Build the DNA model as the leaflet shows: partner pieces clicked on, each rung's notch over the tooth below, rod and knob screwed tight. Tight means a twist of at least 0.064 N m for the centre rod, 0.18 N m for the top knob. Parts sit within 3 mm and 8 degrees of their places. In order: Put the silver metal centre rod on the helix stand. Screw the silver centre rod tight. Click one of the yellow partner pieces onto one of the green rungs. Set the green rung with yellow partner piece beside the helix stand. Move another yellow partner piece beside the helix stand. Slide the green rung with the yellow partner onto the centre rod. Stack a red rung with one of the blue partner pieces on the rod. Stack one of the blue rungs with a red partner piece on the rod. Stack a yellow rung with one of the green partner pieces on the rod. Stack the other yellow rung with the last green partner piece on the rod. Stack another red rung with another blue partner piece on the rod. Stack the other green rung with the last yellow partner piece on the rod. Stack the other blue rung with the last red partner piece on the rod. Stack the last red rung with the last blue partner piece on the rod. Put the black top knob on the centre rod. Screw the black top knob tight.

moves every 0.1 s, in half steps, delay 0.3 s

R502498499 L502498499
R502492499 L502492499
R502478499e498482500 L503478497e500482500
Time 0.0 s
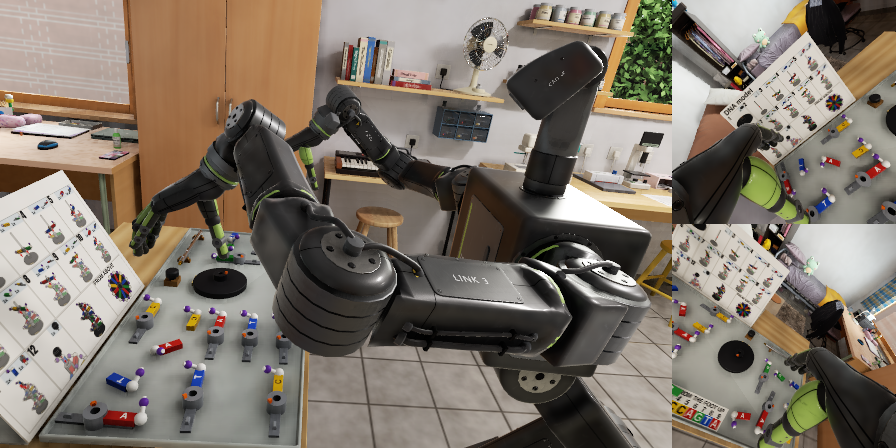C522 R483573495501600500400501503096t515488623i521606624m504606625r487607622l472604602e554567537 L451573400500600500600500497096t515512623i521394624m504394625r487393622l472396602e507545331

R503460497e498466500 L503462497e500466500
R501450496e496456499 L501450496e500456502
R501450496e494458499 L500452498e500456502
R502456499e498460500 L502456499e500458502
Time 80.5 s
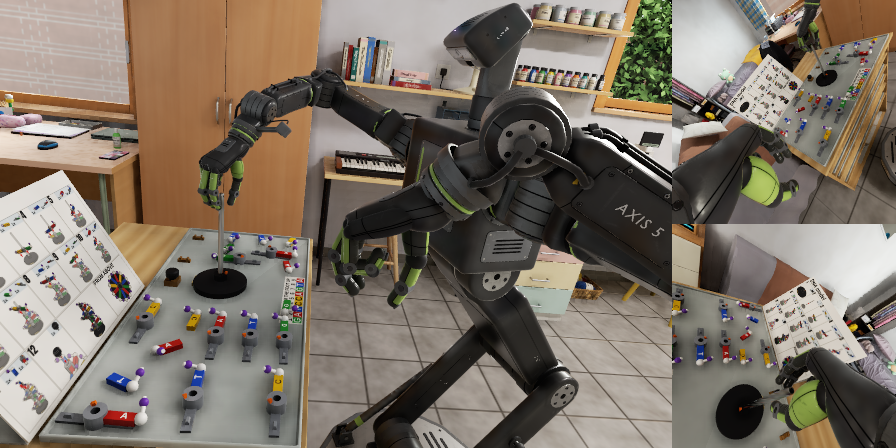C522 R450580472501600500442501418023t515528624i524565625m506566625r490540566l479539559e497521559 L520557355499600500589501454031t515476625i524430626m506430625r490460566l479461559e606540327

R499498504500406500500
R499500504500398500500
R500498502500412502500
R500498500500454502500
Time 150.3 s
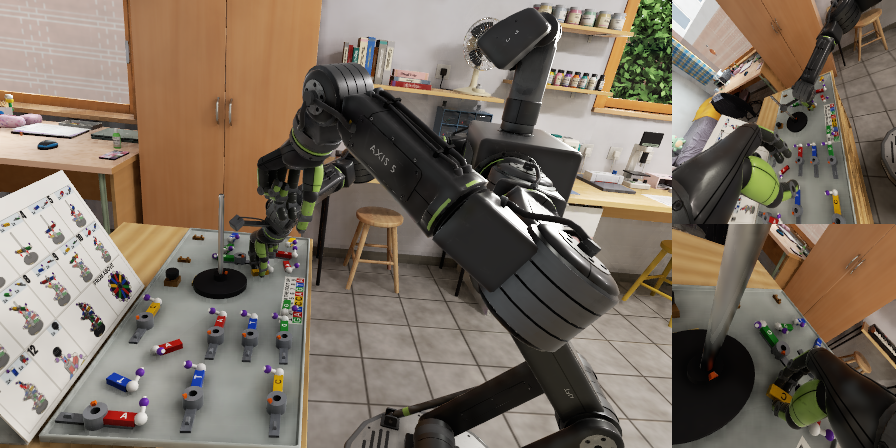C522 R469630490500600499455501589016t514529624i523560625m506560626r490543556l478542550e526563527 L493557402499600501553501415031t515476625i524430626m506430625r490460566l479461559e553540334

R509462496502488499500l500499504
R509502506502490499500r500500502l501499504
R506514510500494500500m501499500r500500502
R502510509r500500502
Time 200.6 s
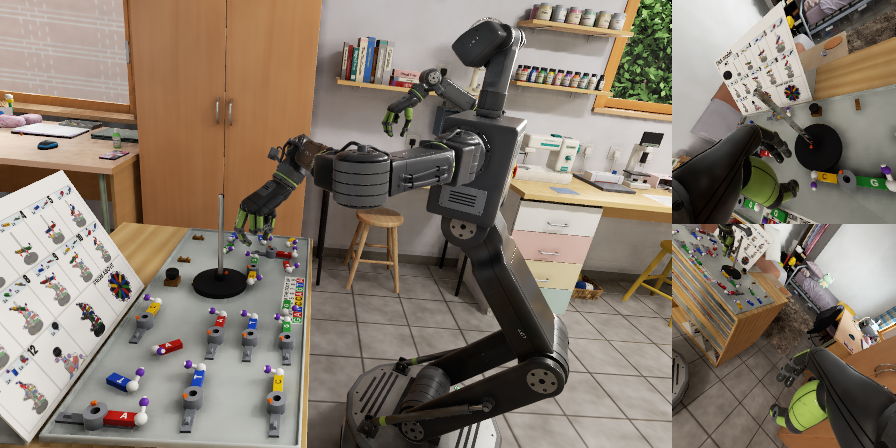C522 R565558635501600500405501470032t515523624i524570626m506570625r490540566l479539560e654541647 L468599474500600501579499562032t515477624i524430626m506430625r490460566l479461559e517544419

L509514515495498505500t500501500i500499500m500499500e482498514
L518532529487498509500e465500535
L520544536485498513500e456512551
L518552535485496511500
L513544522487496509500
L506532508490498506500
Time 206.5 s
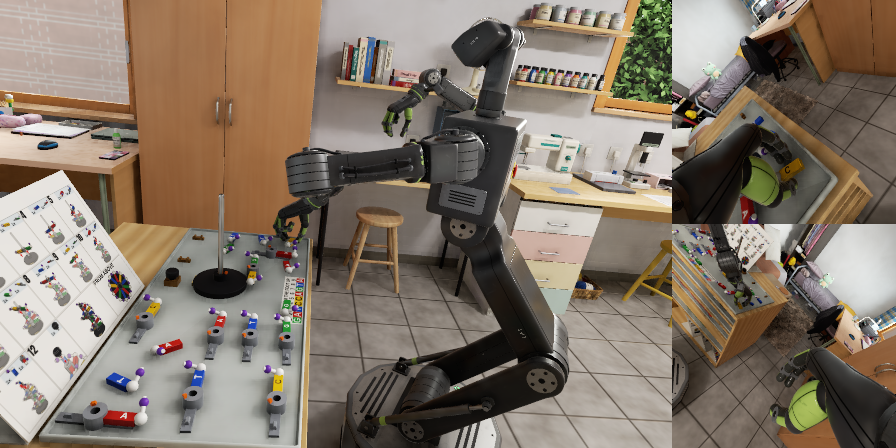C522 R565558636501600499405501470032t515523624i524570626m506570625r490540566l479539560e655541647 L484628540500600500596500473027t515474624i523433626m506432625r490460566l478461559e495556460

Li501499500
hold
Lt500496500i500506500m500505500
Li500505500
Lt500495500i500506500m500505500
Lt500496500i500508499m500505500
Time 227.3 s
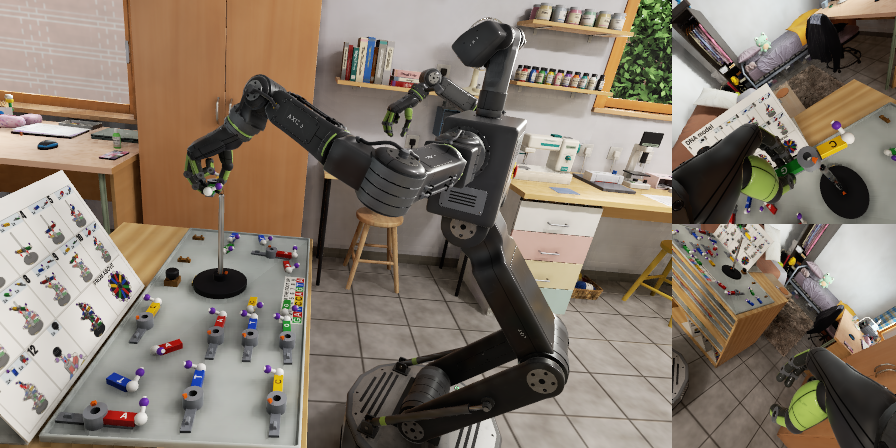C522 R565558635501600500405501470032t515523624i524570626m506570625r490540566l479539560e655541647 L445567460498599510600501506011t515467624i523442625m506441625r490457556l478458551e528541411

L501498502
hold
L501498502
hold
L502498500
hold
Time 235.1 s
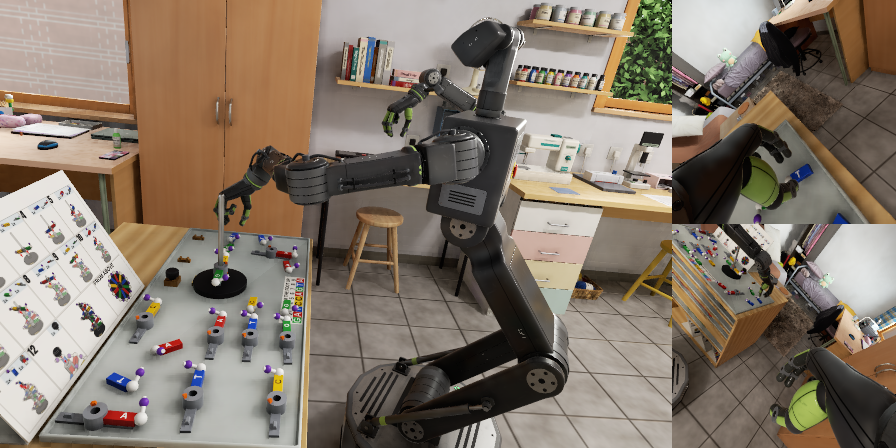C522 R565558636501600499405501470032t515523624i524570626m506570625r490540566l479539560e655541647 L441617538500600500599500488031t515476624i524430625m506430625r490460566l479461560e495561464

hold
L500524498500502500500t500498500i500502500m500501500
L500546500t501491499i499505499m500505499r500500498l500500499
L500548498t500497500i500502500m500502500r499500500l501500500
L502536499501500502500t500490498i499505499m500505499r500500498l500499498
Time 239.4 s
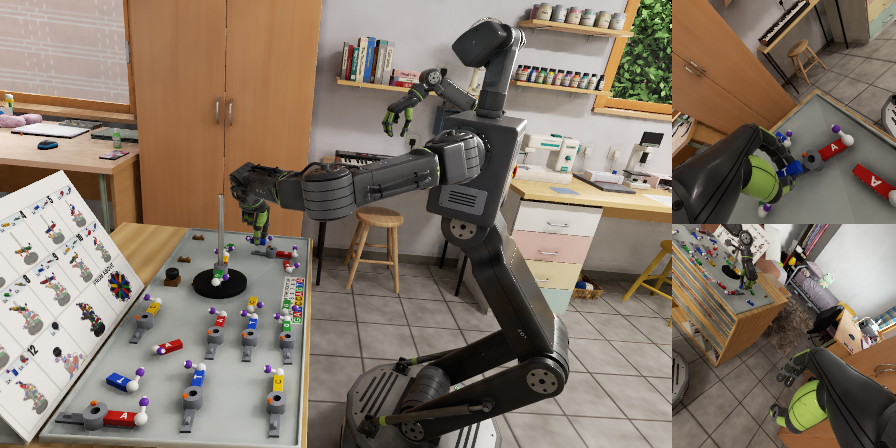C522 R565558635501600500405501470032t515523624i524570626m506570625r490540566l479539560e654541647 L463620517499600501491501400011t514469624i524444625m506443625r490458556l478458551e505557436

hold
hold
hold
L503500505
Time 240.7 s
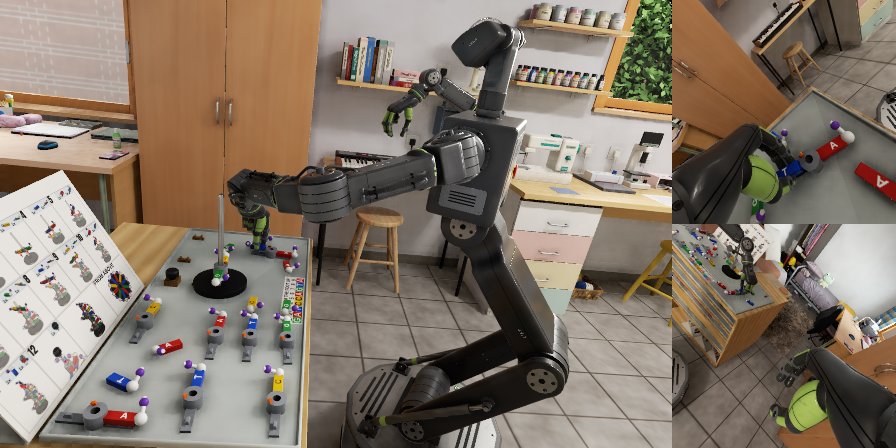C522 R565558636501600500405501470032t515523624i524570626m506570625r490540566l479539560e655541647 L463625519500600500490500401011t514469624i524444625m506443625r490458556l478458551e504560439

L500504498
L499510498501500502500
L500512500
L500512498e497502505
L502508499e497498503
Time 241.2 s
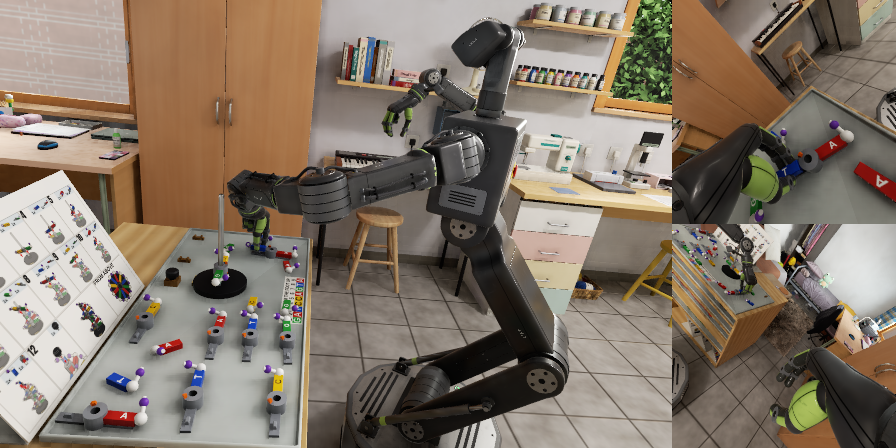C522 R565558636501600500405501470032t515523624i524570626m506570625r490540566l479539560e655541647 L463625519500600500490500401011t514469624i524444625m506443625r490458556l478458551e504560439

hold
hold
hold
L502484499
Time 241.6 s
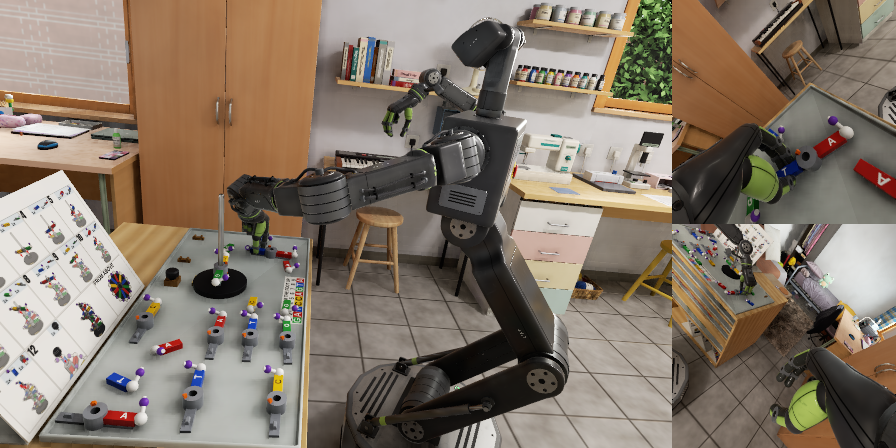C522 R565558636501600500405501470032t515523624i524570626m506570625r490540566l479539560e655541647 L462628519499600501490501401011t514469624i524444625m506443625r490458556l478458551e504560440

L502460499
L500426498
L500404498
L500392498
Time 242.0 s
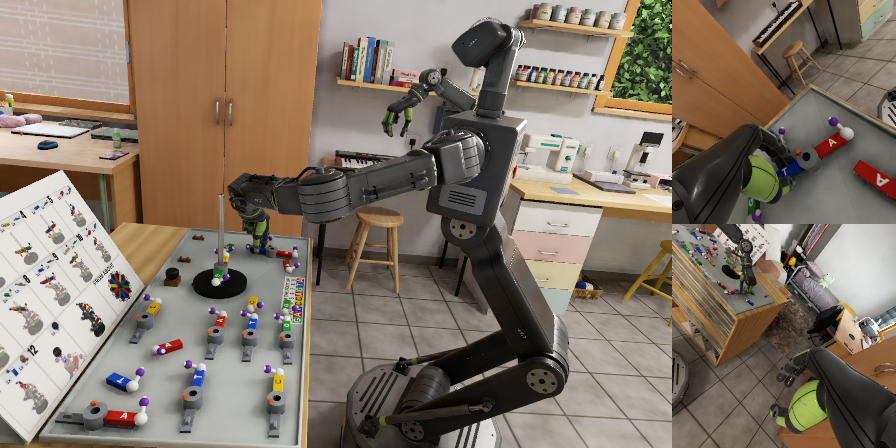C522 R564558636501600500405501470032t515523624i524570626m506570625r490540566l479539560e655541647 L463625519499600501490501401011t514469624i524444625m506443625r490458556l478458551e504560440

L502388499e498456493
L502388499
L500394500
L502414499
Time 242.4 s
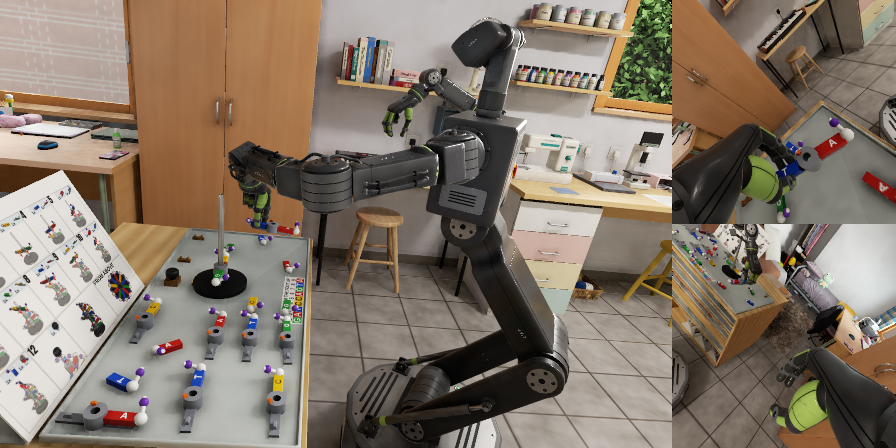C522 R565558635501600500405501470032t515523624i524570626m506570625r490540566l479539560e655541647 L463605518498600501490501401011t514469624i524444625m506443625r490458556l478458551e504554437

L502436499
L502466499
hold
L500498498
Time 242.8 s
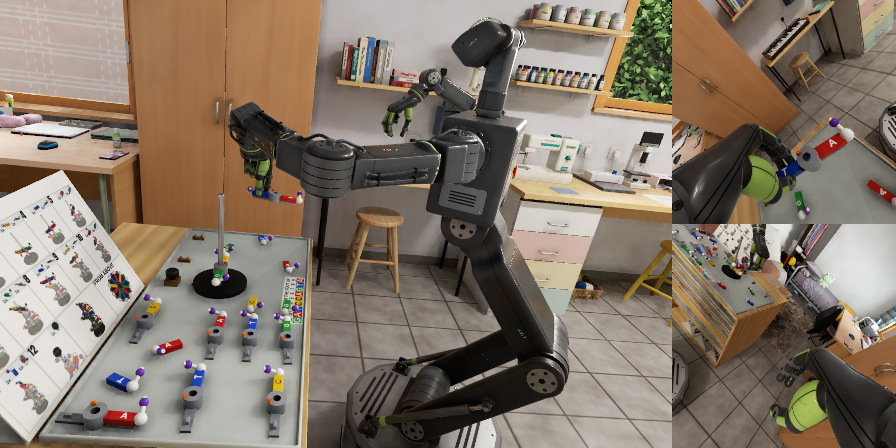C522 R565558636501600500405501470032t515523624i524570626m506570625r490540566l479539560e655541647 L463584518499600501490501401011t514469624i524444625m506443625r490458556l478458551e503546436

hold
hold
hold
B500502500
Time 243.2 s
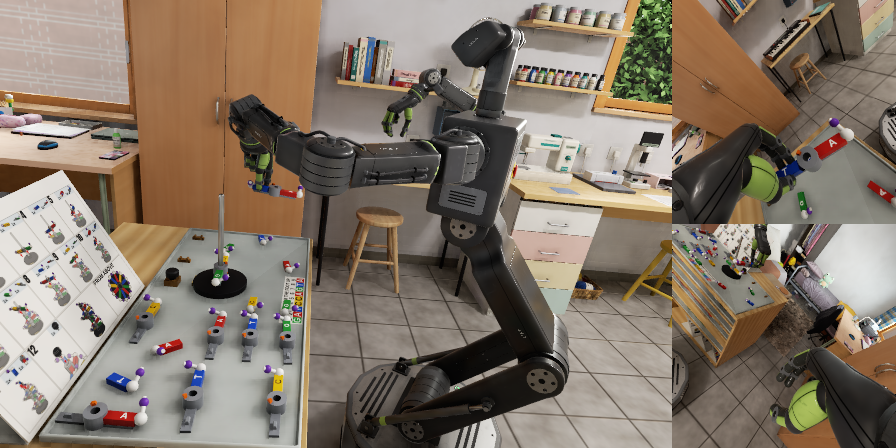C522 R564558636501600500405501470032t515523624i524570626m506570625r490540566l479539560e654541647 L463582518499600501490501401011t514469624i524444625m506443625r490458556l478458551e503545437

B501504500
Li497511496m500509496r500499500 B501505500
B501506500
B501507500
B502508500
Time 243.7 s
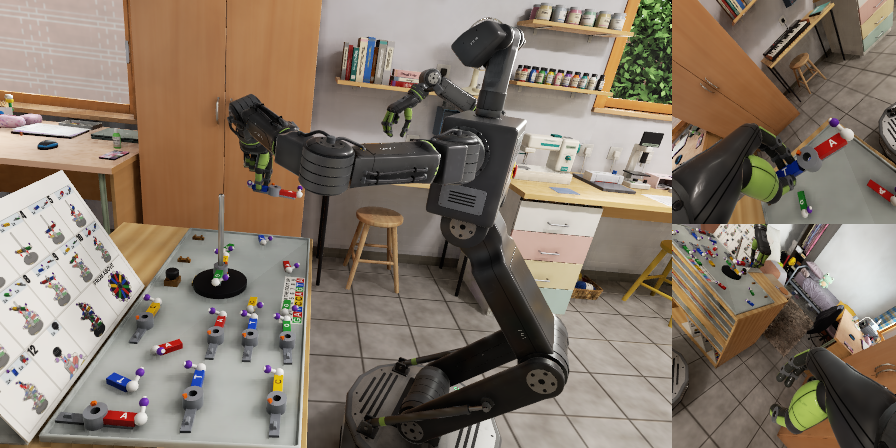C522 R564558635501600499405501470032t515523624i524570626m506570625r490540566l479539560e654541646 L462581518499600501490501401011t514469624i524444625m506443625r490458556l478458551e503545436

B502509500
B502509499
B502510499
B502510500
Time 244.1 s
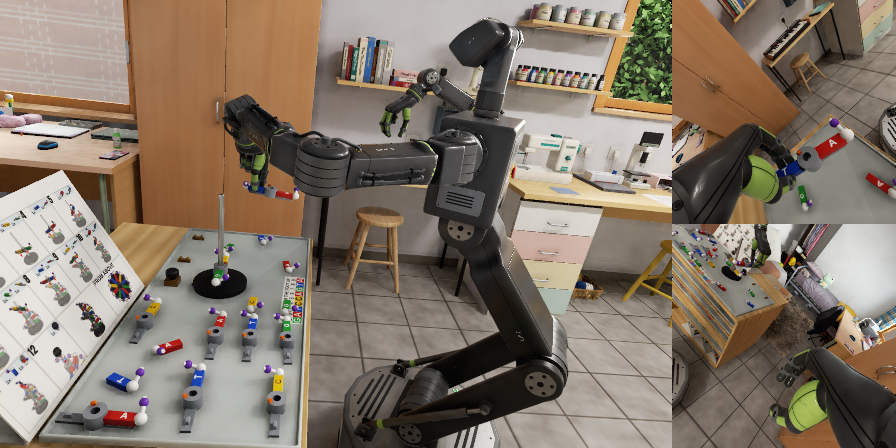C522 R562558632501600500405501470032t515523624i524570626m506570625r490540566l479539560e652541644 L460582515499600501490501401011t514468624i524443625m507443625r490457556l478458551e501545434

B501510500
B501510500
B502509500
B502508500
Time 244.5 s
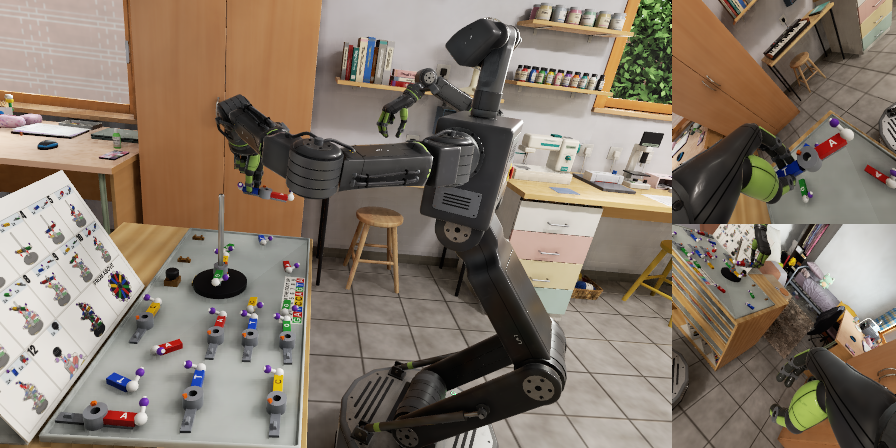C522 R559558629501600500405501470032t515523624i524570626m506570625r490540566l479539560e650541640 L457582512499600501489501401011t514468624i524443625m507443625r490457556l478458551e498545430

B502508500
B501507500
B501506500
B501504500
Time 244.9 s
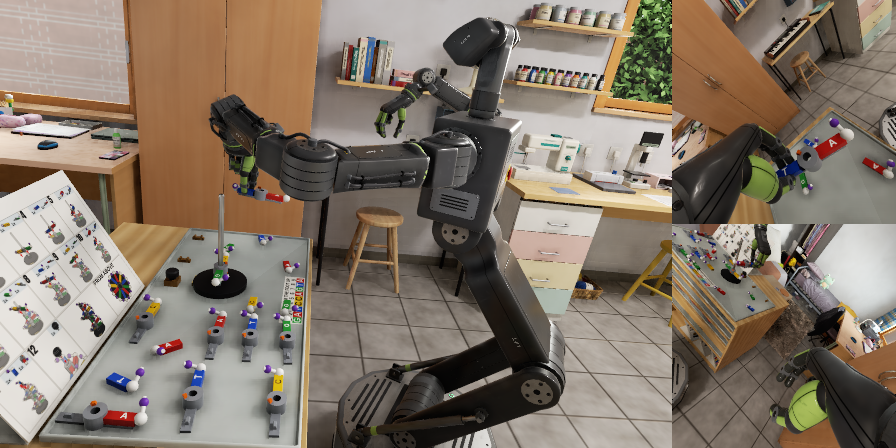C522 R557558625501600500405501470032t515523624i524570626m506570625r490540566l479539560e647541637 L455582508499600501489501401011t514468624i524443625m507443625r490457556l478458551e496545427

B501503500
hold
hold
B500501500
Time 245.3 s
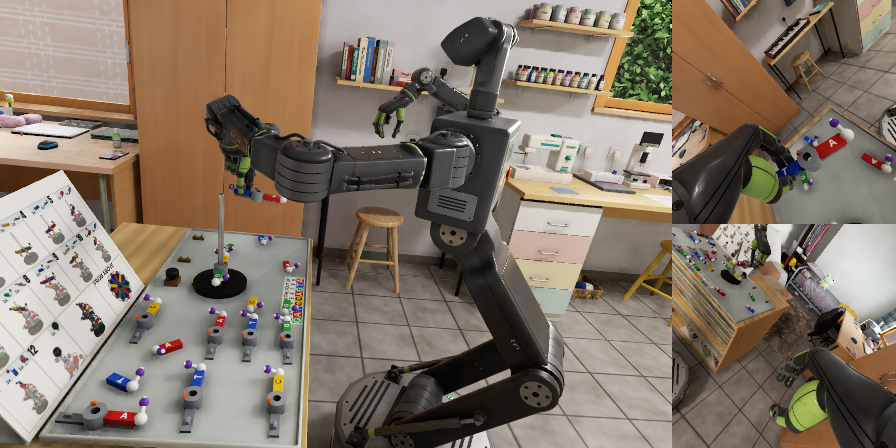C522 R555558623501600500405501470032t515523624i524570626m506570625r490540566l479539560e645541635 L453582506499600501489501401011t514468624i524443625m507443625r490457556l478458551e494545425

B500503499
B501506499
B501507500
B501508500
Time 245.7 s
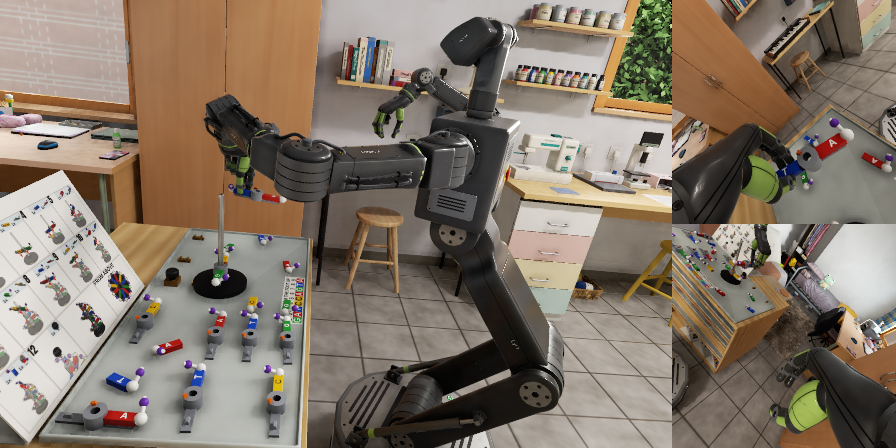C522 R555558623501600499405501470032t515523624i524570626m506570625r490540566l479539560e645541634 L453582506499600501489500401011t514468624i524443625m507443625r490457556l478458551e493545425

B502509500
B502509500
B502509500
B502510500
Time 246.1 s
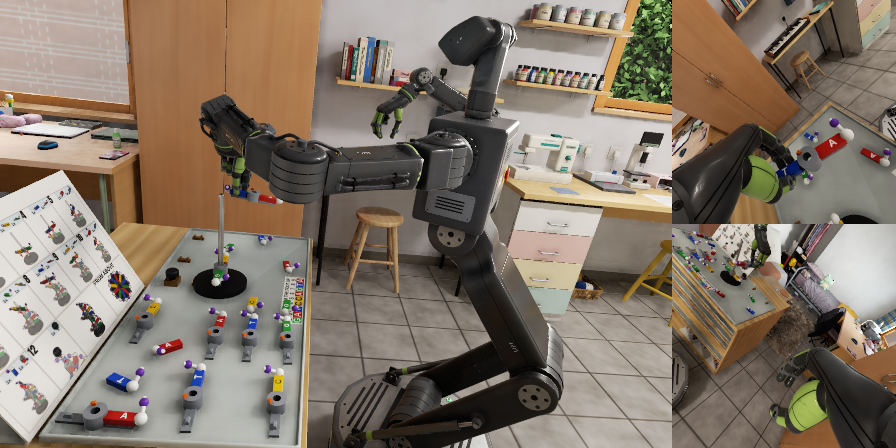C522 R553558621501600500405501470032t515523624i524570626m506570625r490540566l479539560e644541632 L451582504499600501489501401011t514468624i524443625m507443625r490457556l478458551e492545422

B502510500
B501509500
B501507500
B501506500
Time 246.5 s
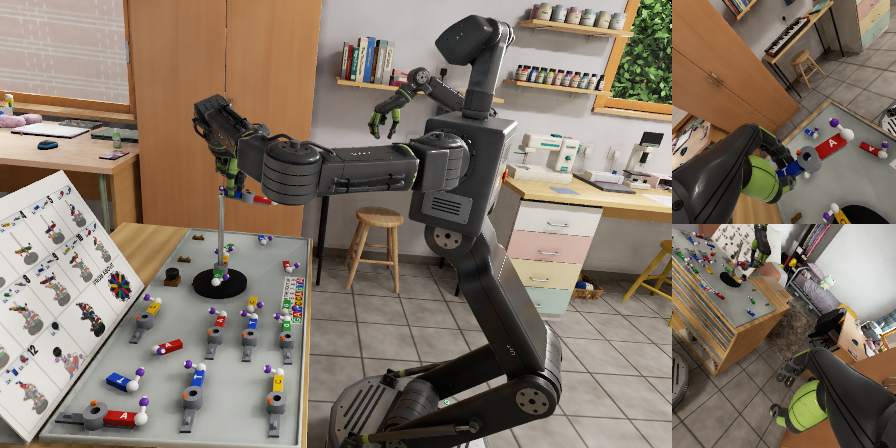C522 R550558617501600499405501470032t515523624i524570626m506570625r490540566l479539560e641541629 L448582500499600501489501401011t514468624i524443625m507443625r490457556l478458551e489545419

B501505500
B501504499
hold
hold
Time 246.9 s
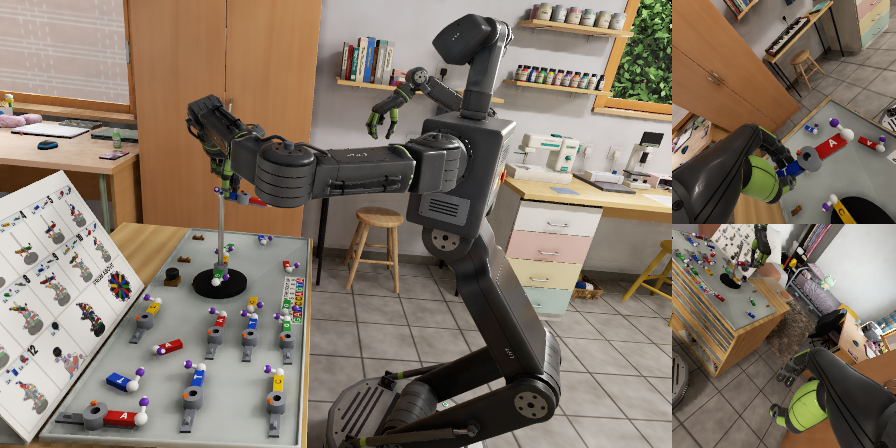C522 R549558615501600500405501470032t515523624i524570626m506570625r490540566l479539560e639541626 L447582498499600501489501401011t514468624i524443625m507443625r490457556l478458551e487545416

hold
hold
L500478482500524500500
L497456462500548500500
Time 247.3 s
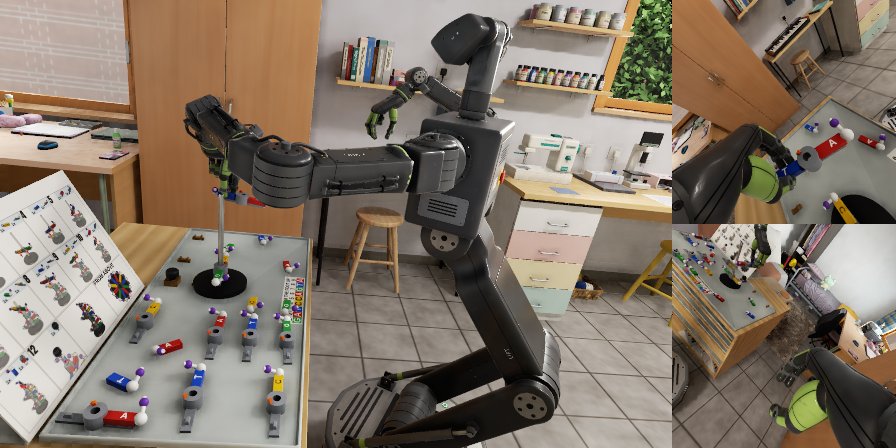C522 R548558614501600500405501470032t515523624i524570626m506570625r490540566l479539560e638541625 L446582497499600501489501401011t514468624i524443625m507443625r490457556l478458551e486545416

L493436447500564500500
L494428441500572500500
L497442452500570500500
L500466467500562500500
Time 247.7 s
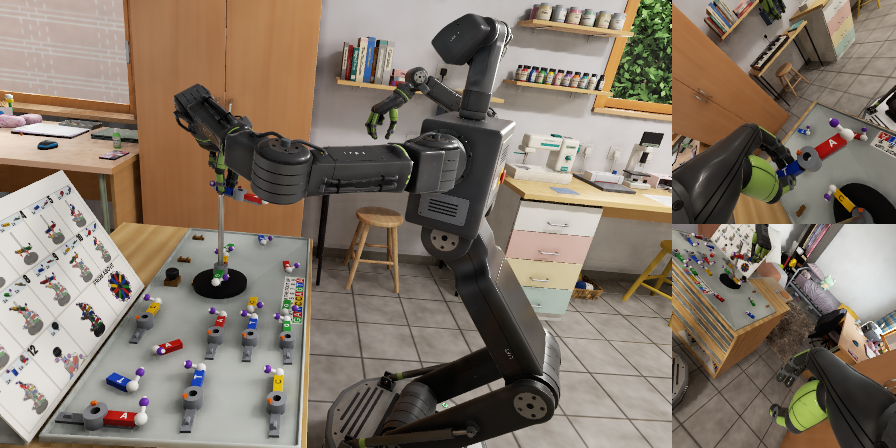C522 R548558614501600500405501470032t515523624i524570626m506570625r490540566l479539560e638541625 L445576492499600501466500406011t514468624i524443626m507443625r490457556l478458551e485544418

L501488486500540500500e488488532
L502502499498518500500e494490517
L502504499498506500500
hold
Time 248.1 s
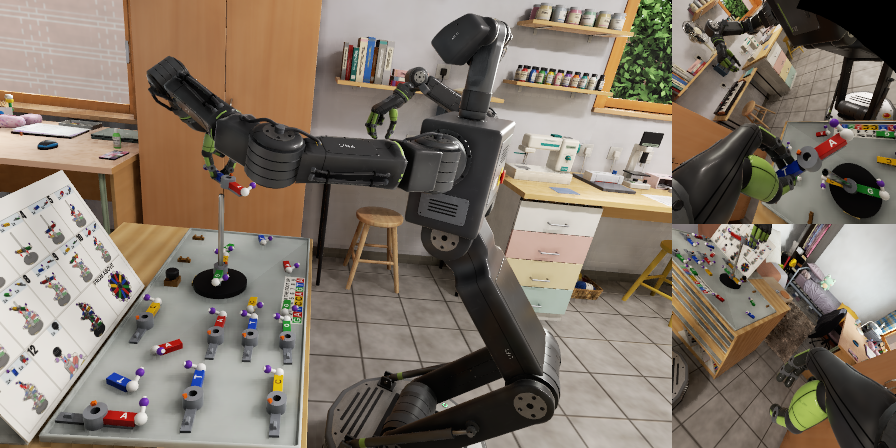C522 R548558614501600500405501470032t515523624i524570626m506570625r490540566l479539560e638541625 L444566483499600502426501433011t514468624i524443626m507443625r490457556l478458551e481540427

hold
L502498499
L500498498
L495500486500504498500
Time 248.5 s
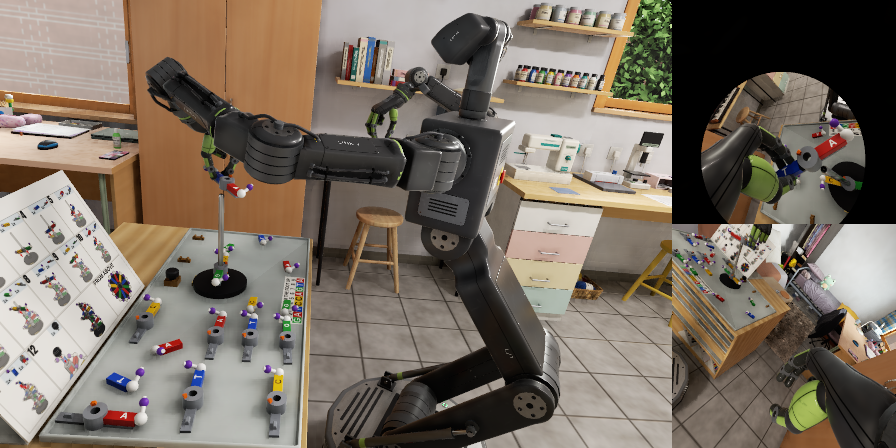C522 R548558614501600500405501470032t515523624i524570626m506570625r490540566l479539560e638540625 L444567483499600502423500436011t514468624i524443626m507443625r490457556l478458551e480539428

L491502477501506496500
L493504480
L497506487
L499512494
L500516498
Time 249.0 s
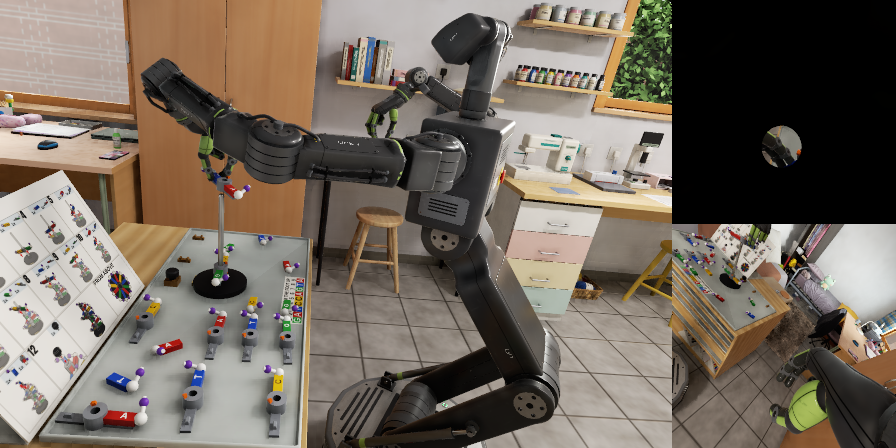C522 R548558614501600500405501470032t515523624i524570626m506570625r490540566l479539560e638540625 L443567481500600502422502438011t514468624i524443626m507443625r490457556l478458551e480539429

L502520499501500502500
L502524499503500503500
L503536497
L502550499
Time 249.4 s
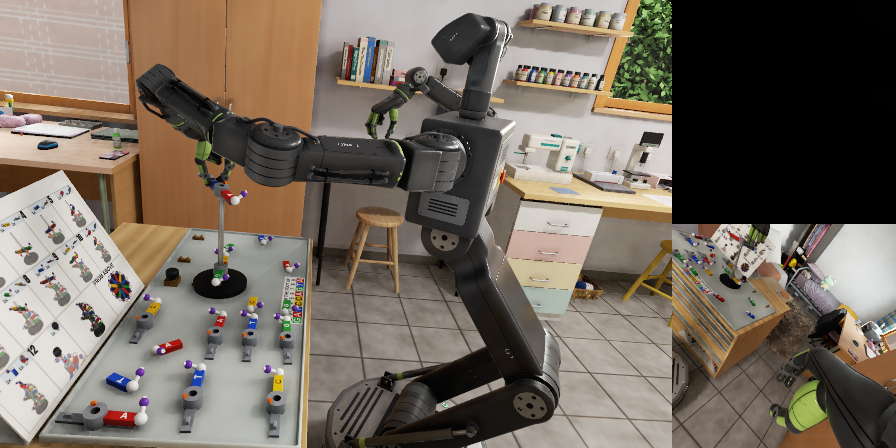C522 R548558614501600500405501470032t515523624i524570626m506570625r490540566l479539560e638540625 L443570479501600502421502438011t514468624i524443626m507443625r490457556l478458551e480540428

L502564499
L500572498
L500580498e503528497
L502586499e505526495
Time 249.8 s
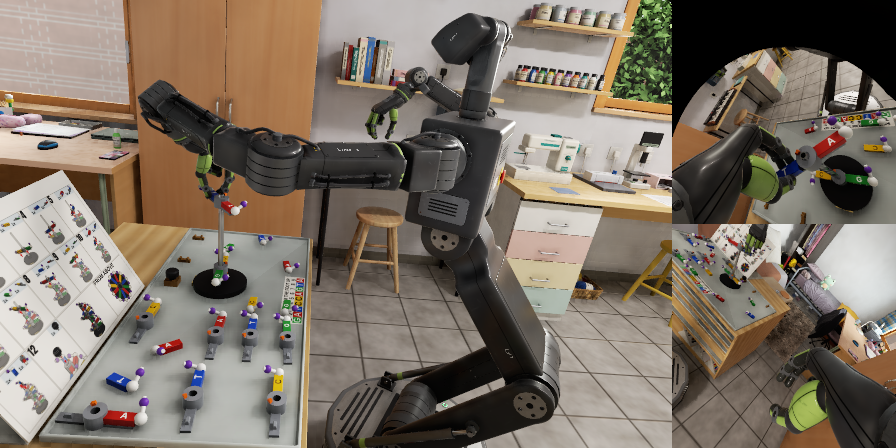C522 R548558614501600500405501470032t515523624i524570626m506570625r490540566l479539560e638540625 L443579480499600504421502438011t514468624i524443626m507442625r490457556l478458551e481544426

L502582499
L502574499
L502558499498500500500
L500542498497500497500
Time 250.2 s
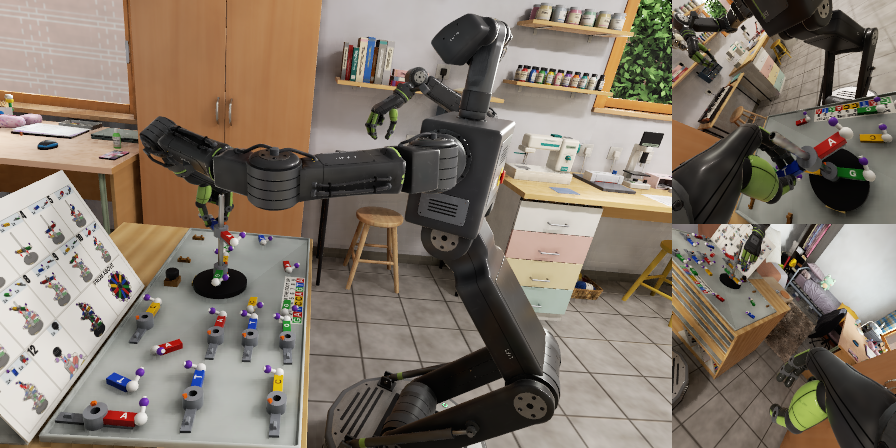C522 R548558614501600500405501470032t515523624i524570626m506570625r490540566l479539560e638541625 L443597480500600503421502438011t514468624i524443625m507442625r490457556l478458551e482551425

L502532500495500497500
L502526500495500497500
L502514499
hold
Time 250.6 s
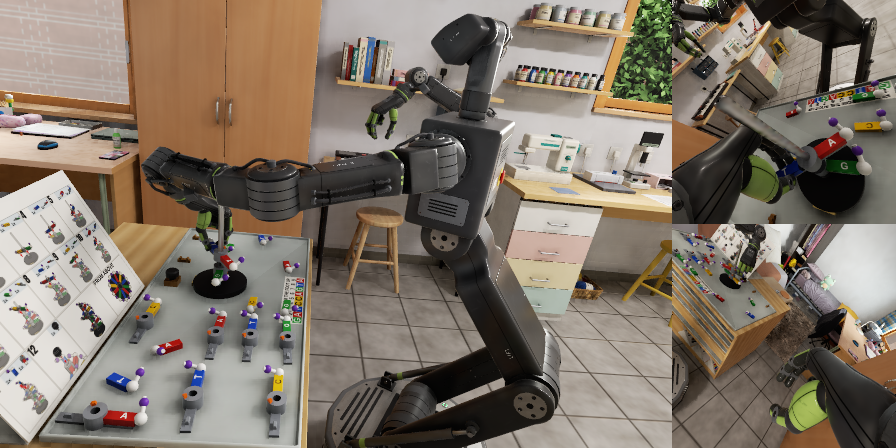C522 R548558614501600500405501470032t515523624i524570626m506570625r490540566l479539560e638541625 L442610480501600502422502438011t514468624i524443626m507442625r490457556l478458551e482556427

hold
L500500498500502500500t502488497i499506498m499505498
L500500498500504500500t501500500i500501500m500501500
Lt500502500i500498500m500498500
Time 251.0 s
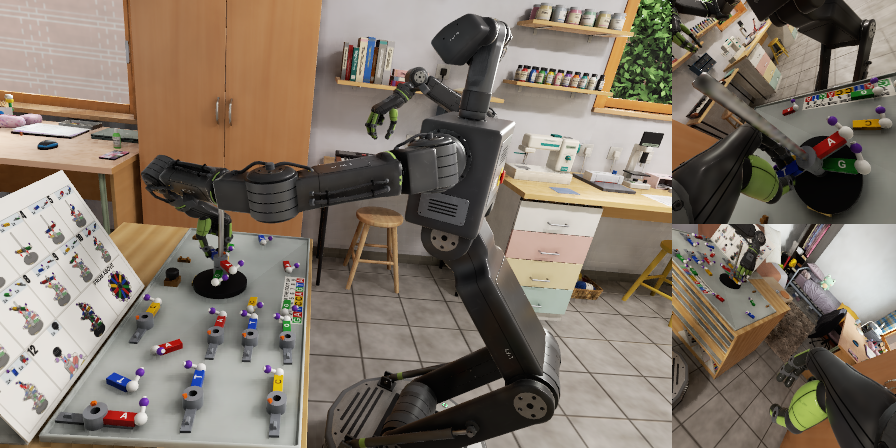C522 R548558614501600500405501470032t515523624i524570626m506570625r490540566l479539560e638541625 L443614480502600500422502438011t514468624i524443625m507442625r490457556l478458551e481558429

L500496498t500504500i500496500m500496500
L501478496500498500500t500509500i500487500m500488500r500501502l500501501
L497452495500492500500t501509500i500487500m500489500r500500504l501503503
L477432486500480500500t501503500i500492500m500493500r500501504l501502505
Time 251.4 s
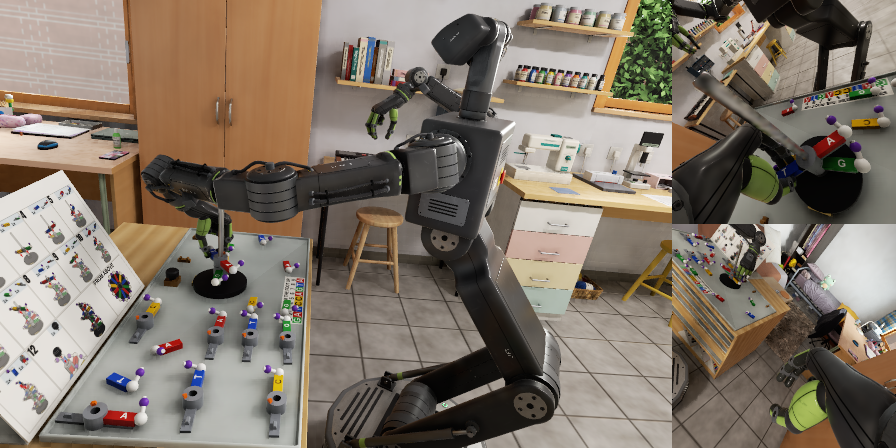C522 R548558614501600500405501470032t515523624i524570626m506570625r490540566l479539560e638541625 L443614480503600500420502439015t514471625i524442626m507441625r490457556l478458551e481558430

L451424473500466500500e496464499
L431436456501456502500r500503504l500500502e495466503
L425454438500450502500r500502504l500499503e497472503
L450480411500444502500r500501505
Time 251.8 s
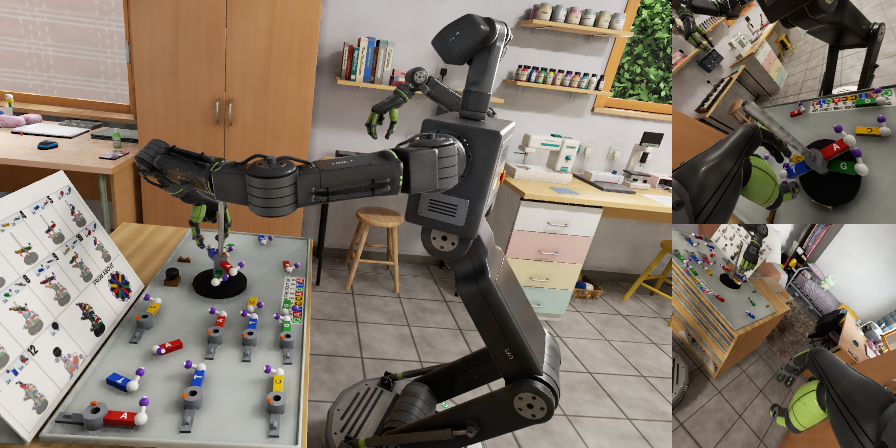C522 R548558614501600500405501470032t515523624i524570626m506570625r490540566l479539560e638541625 L440605478503600500425502434034t515479625i524430626m506430625r490458560l479461554e481554428

L484502389500440502500r500500502l500500503
L516518378500438502500r500500501
L533528383500436502500
L542532389500436502500
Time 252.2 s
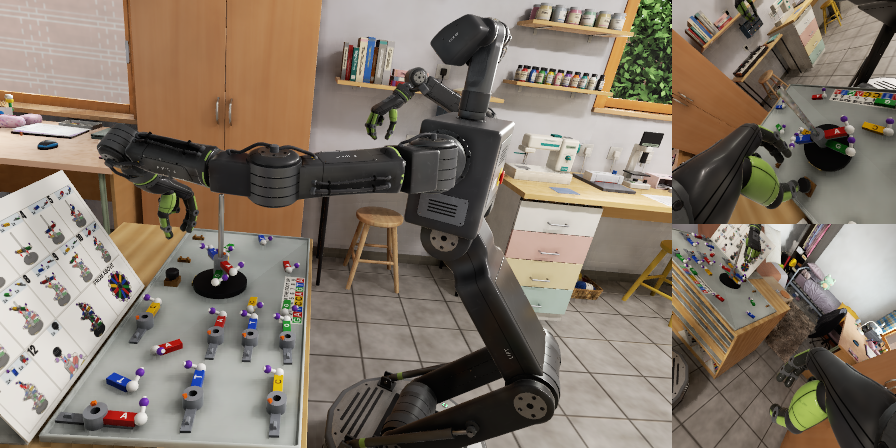C522 R548558615501600499405501470032t515523624i524570626m506570625r490540566l479539560e638541625 L426596462502600501460501408032t515477625i524430626m506430625r490460565l478460558e481549425

L547534394500438502500
L547538394500440502500
L544542398500442502500
L534542412500446502500
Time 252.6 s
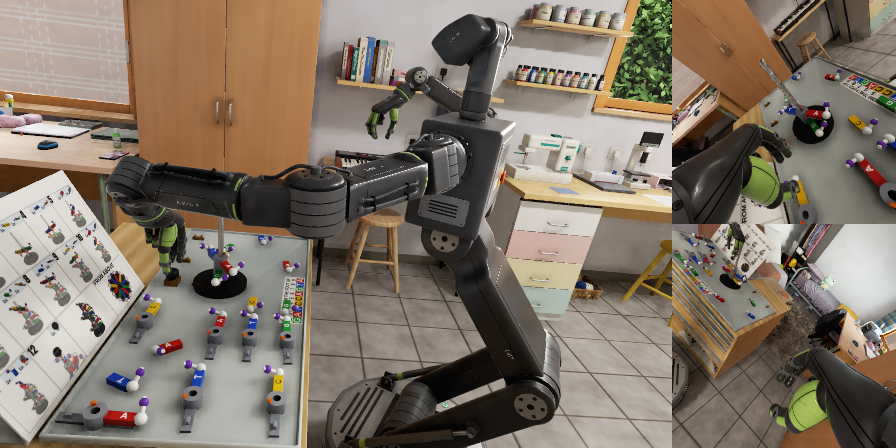C522 R548558614501600500405501470032t515523624i524570626m506570625r490540566l479539560e638541625 L433602436500600501508501400032t515477625i524430626m506430625r490460566l478461559e500549398

L521540433500452502500
L505534462500464502500
L495526486500474500500
L490518500500486500500
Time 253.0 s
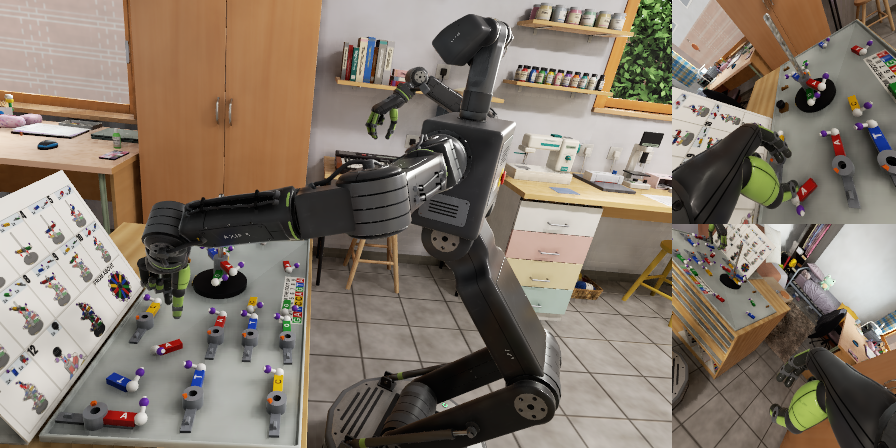C522 R548558614501600500405501470032t515523624i524570626m506570625r490540566l479539560e638541625 L441612416499600501549501413032t515477625i524430626m506430625r490460566l478461559e519542385

L493512502
hold
hold
hold
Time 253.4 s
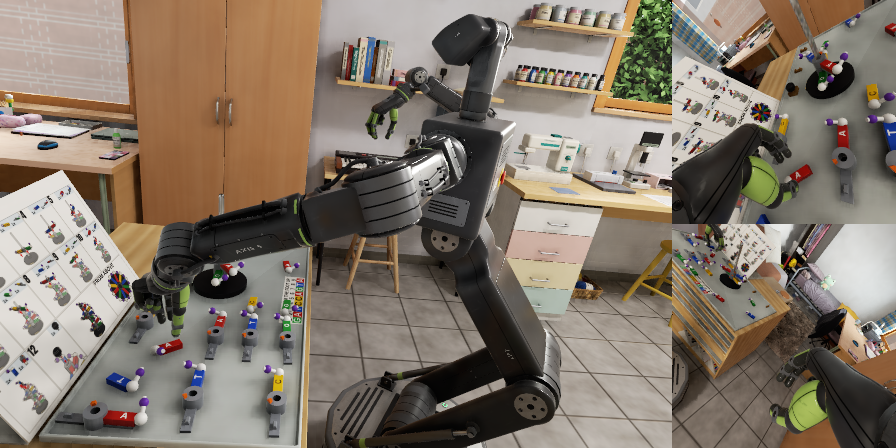C522 R548558614501600500405501470032t515523624i524570626m506570625r490540566l479539560e638541625 L440617412499600501563501422032t515477625i524430626m506430625r490460566l478461559e521540383

hold
hold
L499498504
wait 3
L500522500498500500500t500496499i500503499m500502499
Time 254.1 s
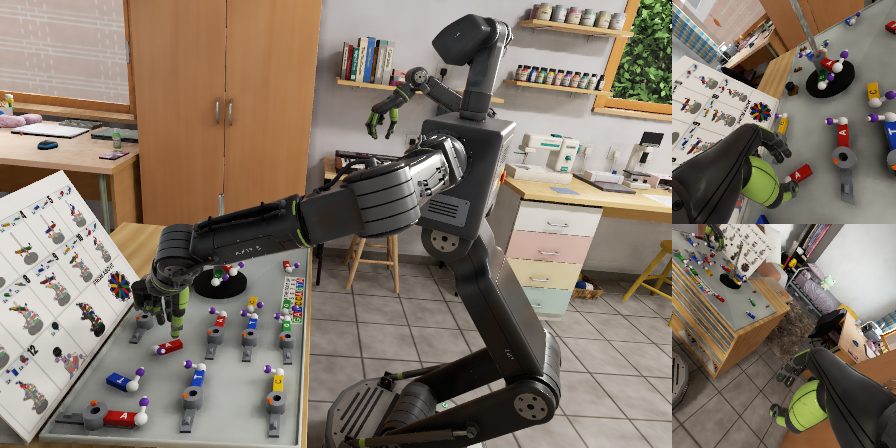C522 R548558614501600500405501470032t515523624i524570626m506570625r490540566l479539560e638541625 L440618413499600501563501422032t515477625i524430626m506430625r490460566l478461559e521540384

L498544500t501491498i500505499m500504499r500499499l501500499
L498546501t500496500i500502500m500502500r500499500l501500500
L500536502t500493499i499503500m500503500r500500499l500500499
L500524500500500500500t500504501i500499501m500499501r500500501l500500501
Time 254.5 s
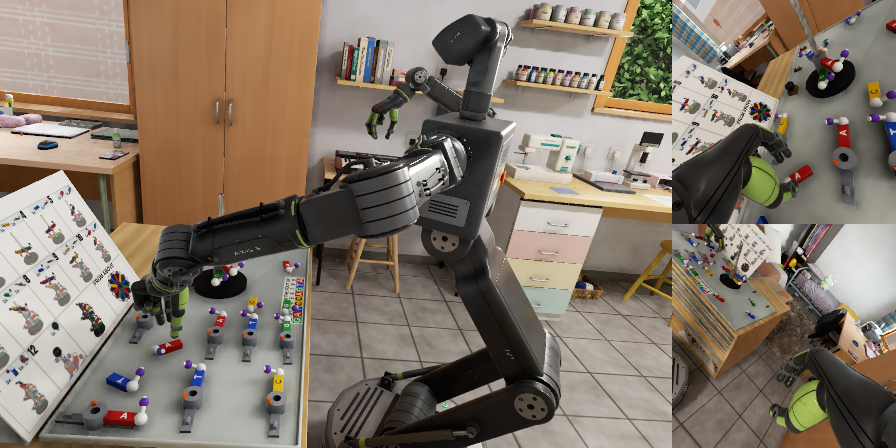C522 R548558614501600500405501470032t515523624i524570626m506570625r490540566l479539560e638541625 L440620413499600500563501422031t515476625i524430625m506430625r490460566l478461559e520541384

L502514500i500499500m500499500
L502506500t500505501
hold
hold
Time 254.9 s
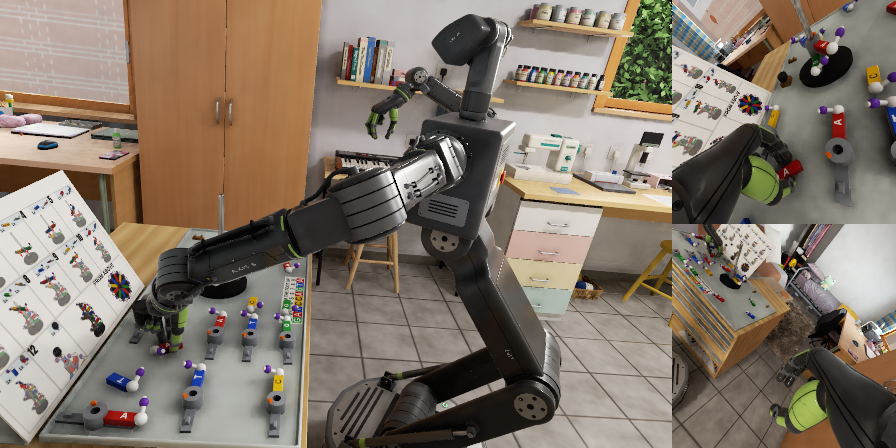C522 R548558614501600500405501470032t515523624i524570626m506570625r490540566l479539560e638541625 L439628413499600500563500422021t515469624i523434625m506434625r490460565l479461559e517544386

Lt500503500
Lt500496500i500504500m500505500
L500500502
Li500504500
L500500502t500495500i500505500m500505500
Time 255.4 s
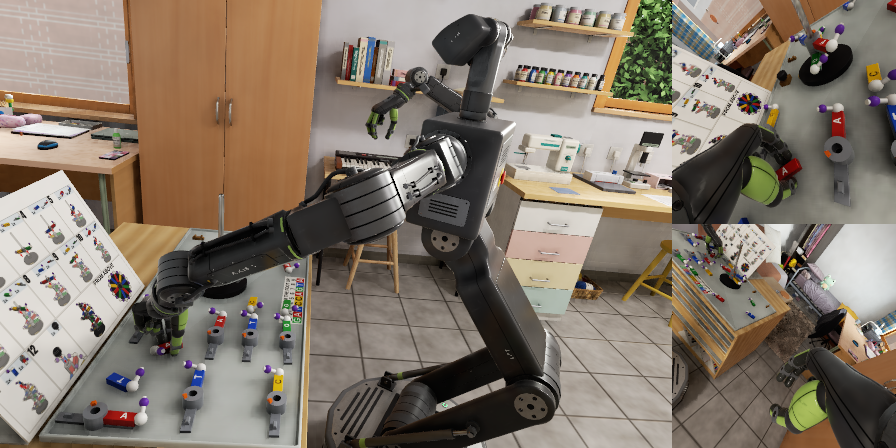C522 R548558614501600500405501470032t515523624i524570626m506570625r490540566l479539560e638541625 L439629413499600500563500422025t515473624i524433625m506432625r490459566l479461560e517544386

Lt500495500i500504500
Lt500494500i500505500m500505500
Lt500493499i500505500m500505500
Lt500496499i500505500m500505500
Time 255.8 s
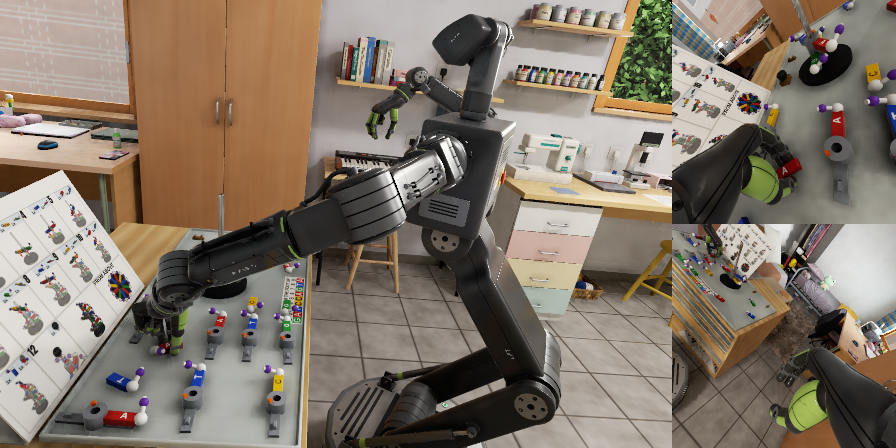C522 R549558614501600500405501470032t515523624i524570626m506570625r490540566l479539560e638541625 L440629413499600500563500422017t515471625i524438625m506439625r490459566l479461560e517544386

Lt500492498i500502499m500502499
Lt501483495i499504498m499504497r500500498l500500498
Lt502475492i498507497m499507496r500500497
Lt502474491i498509496m499509495l501500497
Lt502476491i498510496m500510495r500500497
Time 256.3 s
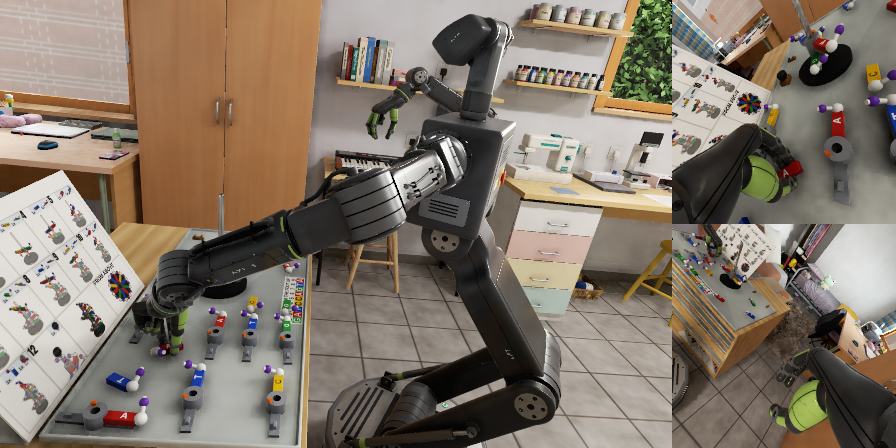C522 R549558614501600500405501470032t515523624i524570626m506570625r490540566l479539560e638541625 L439628413499600500563500422013t515471625i524443626m507443626r490459566l479461560e517544386

L499496504i498511496r500500497l501499498
L500478508500496500500r500500497l501500498
L503458513500488500500t502477492r500500497l500500498
L511458532500480500500
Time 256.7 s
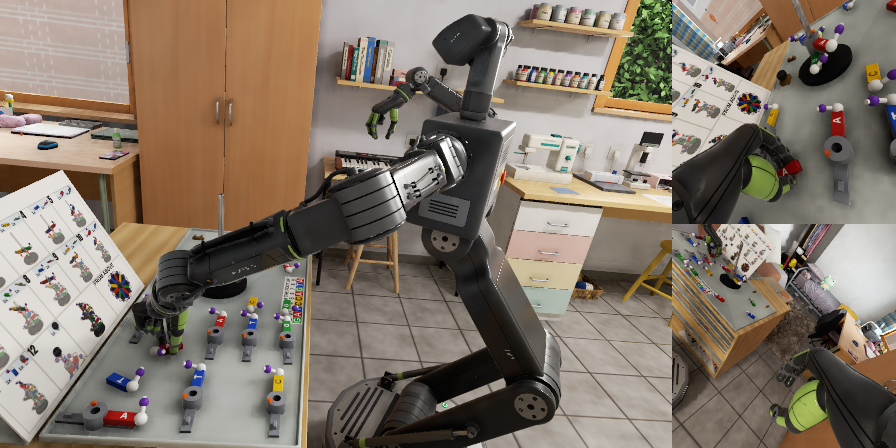C522 R549558614501600500405501470032t515523624i524570626m506570625r490540566l479539560e638541625 L440629413499600500563500422011t515468625i523442625m506442625r490460563l479461557e517544386

L516468551500472500500m498511495r500499497l500500498
L518472562500470500500
L518476562502470500500e509474498
L516480560502470500500r499499498l500499499e502478500
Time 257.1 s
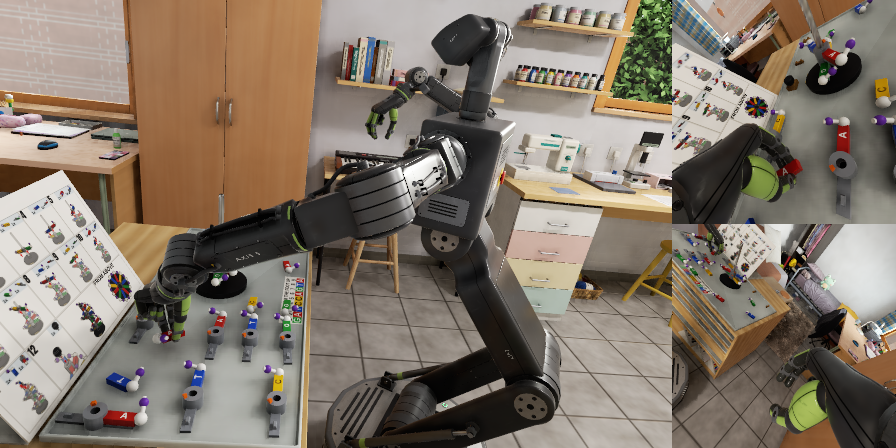C522 R548558614501600500405501470032t515523624i524570626m506570625r490540566l479539560e638541625 L440622416500600500569500428011t515467625i523442625m507442625r490460559l479460554e520541384

L515482557500470500500e498490501
L515482555500470500500e495498503
L517484556500468500500r500498499l500499499
L517484558500462500500
